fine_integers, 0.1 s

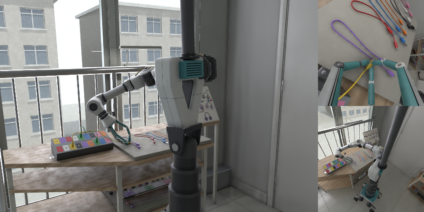R 518 -137 37, -37 -49 -79, -93 21 31, 9, tips 0 -12 199, 8 4 198, -10 7 200. Base. Camera -628 870 533, 65 -74 -18, -75 -66 -1
51841,-13736,3740,16406,-18647,1731,939,0,-1183,19937,785,432,19805,-1006,742,19968,0,0,0

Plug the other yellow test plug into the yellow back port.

51625,-13424,4268,16547,-18479,1814,0,0,-891,19845,656,364,19759,-661,197,19790,8,-5,0
